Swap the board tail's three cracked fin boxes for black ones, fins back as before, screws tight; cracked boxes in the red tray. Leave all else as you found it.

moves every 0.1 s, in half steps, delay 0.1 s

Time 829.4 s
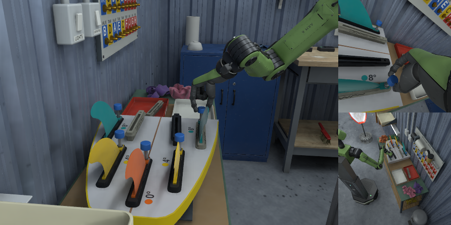C522 R528584470497600503423496564002t502535624i528560626m507544570r490541563e590558510

Rt495497500i503502499
Rt500495500i499504499
Rt507493500i493507500
Rt514492500i488508500
Rt514494500i487505500
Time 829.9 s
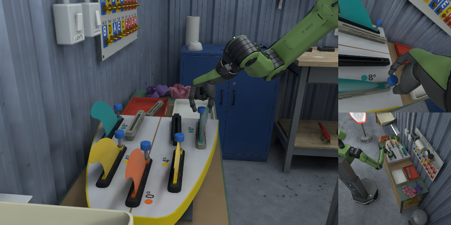C522 R528584470498600503423496564011t503529625i526566625m507544570r490541563e590558511

Rt509500499i491500499
Rt504507499i497493499
Rt502512498i500488498
Rt499511498i502488498
hold
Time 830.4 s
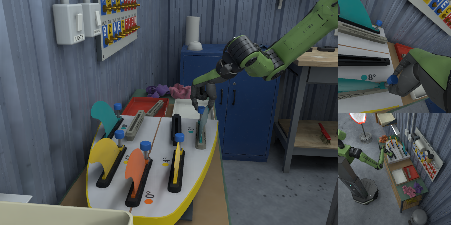C522 R528584470498600503423496564011t515529624i515565625m507544570r490541563e590558511

Rt498510498i503489498
Rt497511497i503489497
Rt496512498i504489497
Rt496513498i504488497
Rt497514498i504487497
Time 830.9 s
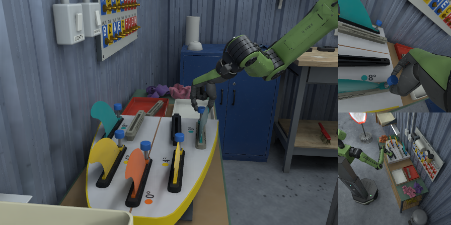C522 R528584470497600503423496564009t509530624i520564625m507544570r490541563e590558511

Rt499514498i503487497
Rt500514498i501487497
Rt496503500i502497500
Rt496500500i503499500
Rt495498499i504501499
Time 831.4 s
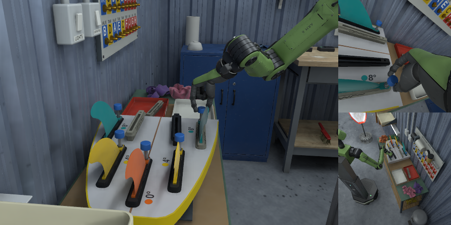C522 R528584470497600503423496564003t501535625i529561626m507544570r490541563e590558510

Rt498496499i502503499
Rt504493500i496506500
Rt511492500i489508500
Rt515493500i486506500
Rt511498500i489502500
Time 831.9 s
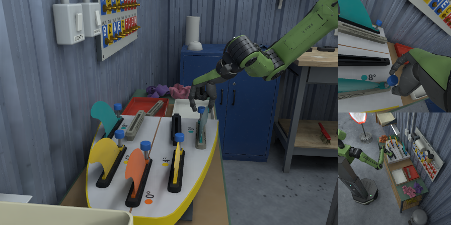C522 R528584470498600503423496564015t509526624i521569625m507544570r490541563e590558511

Rt506504499i495495499
Rt502510498i499489498
Rt502512498i501488498
Rt499511498i502489498
Rt498510498
Rt497511498i503489497
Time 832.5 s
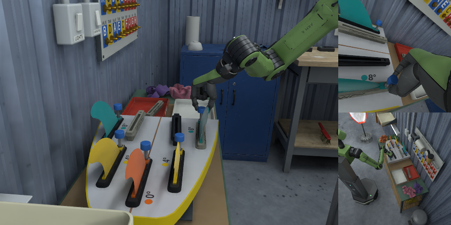C522 R528584470498600503423496564010t514529624i515565625m507544570r490541563e590558511

Rt496511498i504489497
Rt496512498i505488497
Rt497513498i505487497
Rt498514498i503487497
Ri501487497
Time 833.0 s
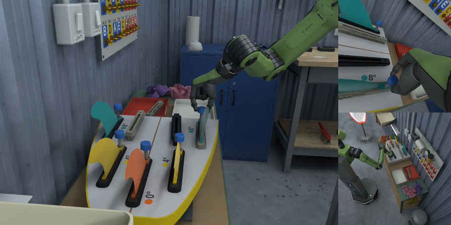C522 R528584470498600503423496564007t507531624i523563626m507544570r490541563e590558510

Rt501513498i499487496
Rt496501500i502498500
Rt495498500i504501500
Rt496497500i503502500
Rt501494500i499505500
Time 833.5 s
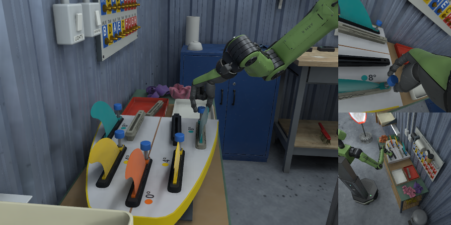C522 R528584470498600503423496564003t500534624i530560626m507544570r490541563e590558510

Rt508492500i492507500
Rt514492500i487507500
Rt513495500i487504500
Rt508501499i492498499
Rt504508498i498492498
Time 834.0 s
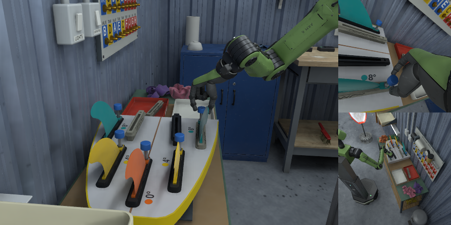C522 R528584470498600503423496564017t513525624i516569626m507544570r490541563e590558511

Rt502512498i501488498
Rt499511498i502489498
hold
Rt498510498i503489497
Rt497511498i504489497
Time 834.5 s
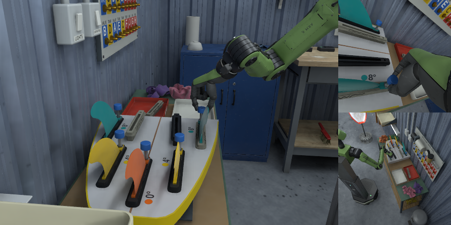C522 R528584470498600503423496564010t513529624i516565625m507544570r490541563e590558511

Rt496512498i504488497
Rt497513498i504488497
Rt498513498i503487497
Rt499514498i502487497
Rt500513498i500487496
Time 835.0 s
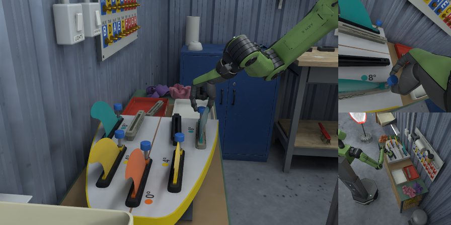C522 R528584470498600503423496564006t506532624i524563626m507544570r490541563e590558510

Rt496502500i502497500
Rt496499500i504500500
Rt496498500i504501500
Rt499496500i501503499
Rt505493500i494506500
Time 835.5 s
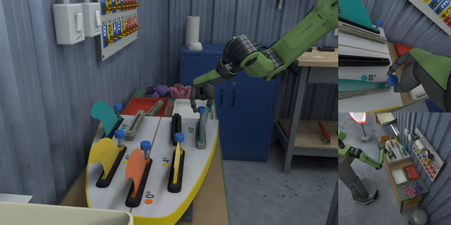C522 R528584470498600503423496564004t499534624i531561626m507544570r490541563e590558511

Rt512492500i488508500
Rt514493500i486506500
Rt511498499i491501499
Rt505505499i496494499
Rt502511498i500489498
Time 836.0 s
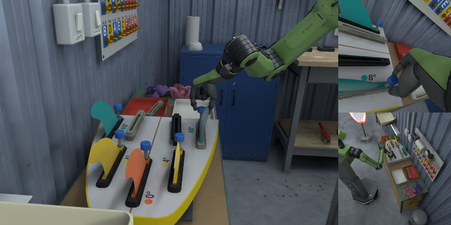C522 R528584470498600503423496564017t513525624i516569625m507544570r490541563e590558511

Rt501512498i501488498
Rt498511498
Ri503489498
Rt497511497i504489497
Rt496512498i504488497
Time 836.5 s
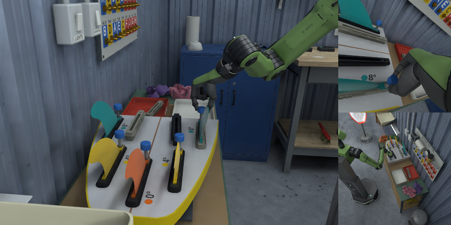C522 R528584470498600503423496564010t513529624i517565626m507544570r490541563e590558510

Rt496512498i504488497
Rt497513498i504487497
Rt498514498i503487497
Rt500514498i501487497
Rt501513498i499487496
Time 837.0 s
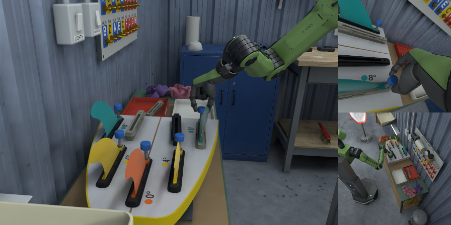C522 R528584470497600503423496564005t505533624i526562626m507544570r490541563e590558510

Rt502507499i499492497
Rt498501500i501498499
Rt495497500i503502500
Rt497496500i501504500
Rt503493500i496507500
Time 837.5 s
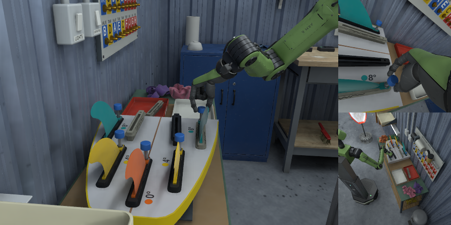C522 R528584470498600503423496564002t499535624i530560625m507544570r490541563e590558510

Rt511492500i490508500
Rt515493500i487506500
Rt499501500i501499500
Rt501500500i499500500m500500502r500500501
Rt506498500i495501500m499499504r500499503
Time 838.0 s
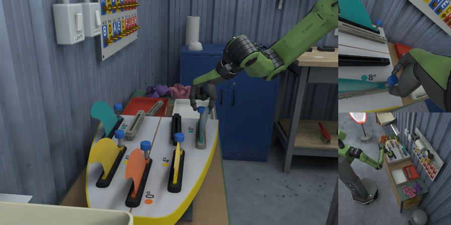C522 R528584470498600503423496564015t510526625i521569625m507544570r490541563e590558511

Ri492502500r500499503
Rt505507500i496498500
Rt501506500i498496500
Rt500506500i499495500
Rt500500499i500495500
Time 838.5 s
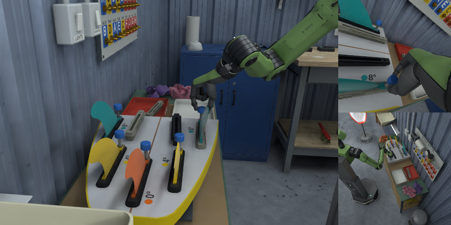C522 R528584470498600503423496564012t515528625i515567626m506543574r490540566e590558511

Rt500504499i500497499
Rt501509498i501493498m500500498r500500498
Rt501512497i501492497m500500497r500500497
Ri501492498m500500497r500500497
Rm500500497r500500497
Rm500500497r500500497
Rm500500497r500500497
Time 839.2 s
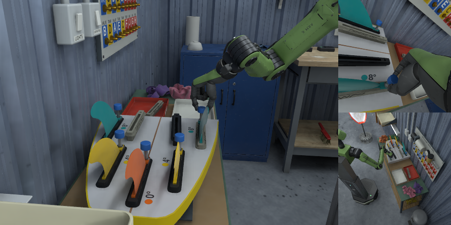C522 R528584470498600503423496564010t515530625i515565625m506543570r490540562e590558511

hold
Rm500500497r500501497
hold
Rm500500497r500501498
hold
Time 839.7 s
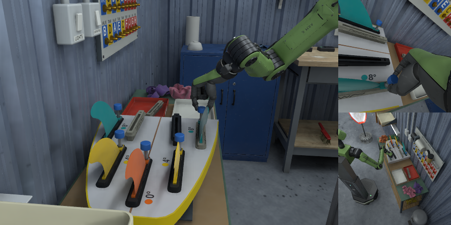C522 R528584470498600503423496564010t515530625i515565625m506544565r490541557e590558511

Rm500501498r500501499
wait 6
Rt501505499i501495499m500500501r500500501
Rt500496500i500504500m500500502r500499502
Rt500495500i500505500m500500503r500499503
Rm500500503
Rr500500502
Rm500500502
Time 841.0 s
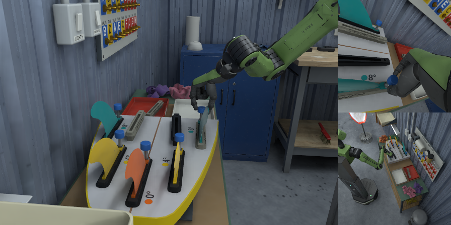C522 R528584470498600503423496564018t515525625i515571625m506544567r490541560e590558511

Rt500501500i500499500r500500501
Rt500505499i500495499r500500501
Rt501510499i501490499m500500501r500500501
Rt501513498i501487498r500500501
Rt498511498i501489498m500500501
Ri502490498m500500501r500500501
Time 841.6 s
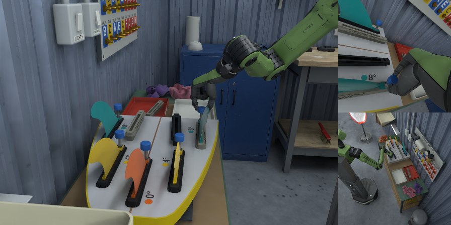C522 R528584470498600503423496564010t515529624i515565625m506544568r490541561e590558511

Rt497511497i504489497
Rt497512497i505489497
Rt496513498i505489497m500500501
Rt497514498i504488497
Rt498514498i503487497
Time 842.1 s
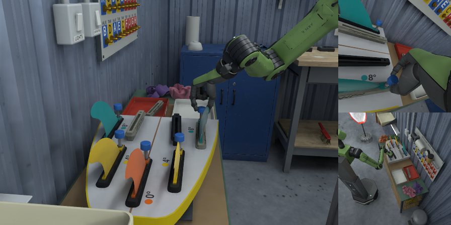C522 R528584470498600503423496564008t508531625i522564625m506544570r490541562e590558510

Rt499514498
Rt501514498i500487497
Rt497502500i503498500
Rt496499500i504501500
Rt496498500i503503500
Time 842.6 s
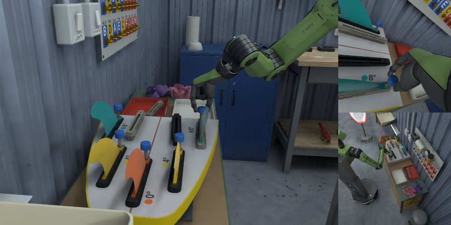C522 R528584470498600503423496564002t501535625i529560626m506544570r490541562e590558510

Rt500496500i499505500
Rt507493500i493507500
Rt513492500i488507500
Rt514494500i487505500
Rt509499499i492499499
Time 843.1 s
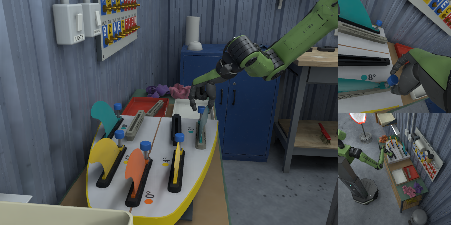C522 R528584470498600503423496564014t509527625i521569626m506544570r490541562e590558511

Rt504506499i496493499
Rt502512498i500488498
Rt499512498i501488498
Rt498511498i502490498
Ri503490497
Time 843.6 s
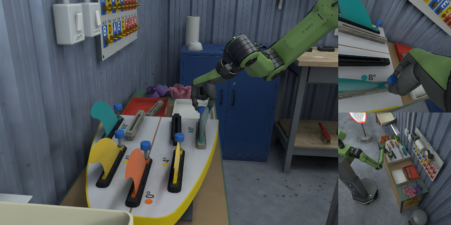C522 R528584470498600503423496564010t514529625i515565625m506544570r490541562e590558511

Rt497511497i504489497
Rt496512497i504489497
Rt496513498i504488497
Rt498514498i504488497
Rt499514498i503487497
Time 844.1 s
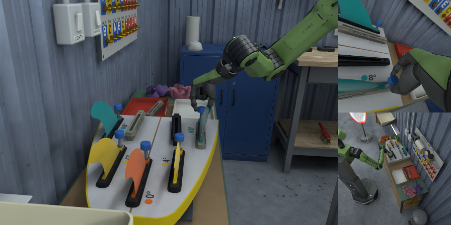C522 R528584470498600503423496564006t506532625i524563625m506544570r490541562e590558510

Rt501514498
Rt497503500i502497500
Rt497500500i503500500
Rt496498500i504502500
Rt499497500i502503500
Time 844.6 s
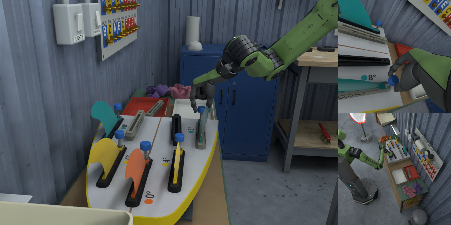C522 R528584470498600503423496564003t499535624i529561626m506544570r490541562e590558510

Rt504494500i496506500
Rt511492500i489507500
Rt514493500i486506500
Rt511497500i489502500
Rt506504499i495496499
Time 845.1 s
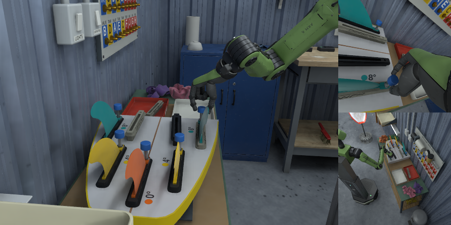C522 R528584470498600503423496564016t513526625i516569626m506544570r490541562e590558511

Rt503510498i500490498
Rt501513498i501487498
Rt499511498i502489498
Rt498510498
Rt497511498i503489497
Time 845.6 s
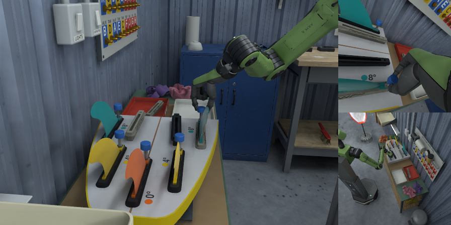C522 R528584470498600503423496564010t513530625i516566626m506544570r490541562e590558511

Rt497511498i504488497
Rt498513498i505488497
Rt498514498i504488497
Ri503487497
Rt501514498
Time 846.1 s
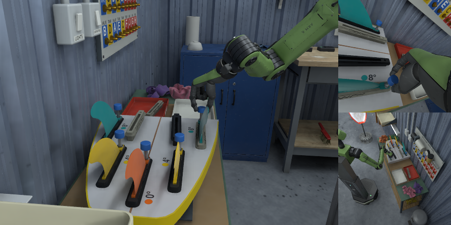C522 R528584470498600503423496564006t505533625i524563626m506544570r490541562e590558510

Ri499488496
Rt497501500i502499500
Rt496498500i505501500
Rt497497500i504502500
Rt502495500i499505500
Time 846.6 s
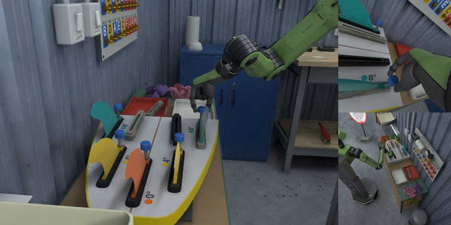C522 R528584470498600503423496564004t498534624i531561626m506544570r490541562e590558511

Rt509492500i492507500
Rt514492500i487507500
Rt513494500i488505500
Rt508501499i493498499
Rt503508498i497492498
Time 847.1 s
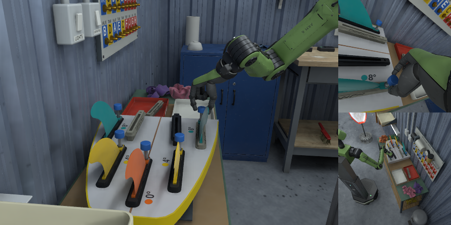C522 R528584470498600503423496564017t513525625i517570626m506544570r490541562e590558511

Rt501513498i500487498
Rt498511498i501489498
Ri502489498
Rt498511498i503489497
Rt498511498i504489497
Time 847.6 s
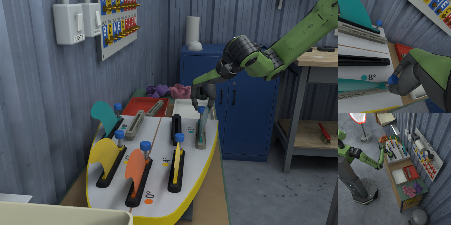C522 R528584470498600503423496564010t512529624i516565625m506544570r490541562e590558510

Rt497512498i504489497
Rt498514498i504488497
Rt499514498i504488497
Rt500514498i502487497
Rt501514498i500488497
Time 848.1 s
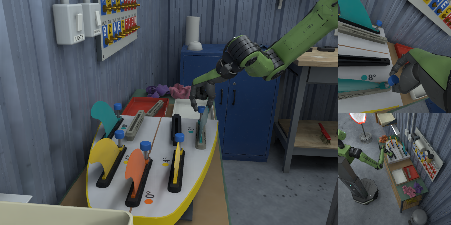C522 R528584470498600503423496564005t504533625i525562625m506544570r490541562e590558510

Rt497502500i502498500
Rt497499500i504501500
Rt496497500i504502500
Rt500496500i501504500
Rt506493500i495506500
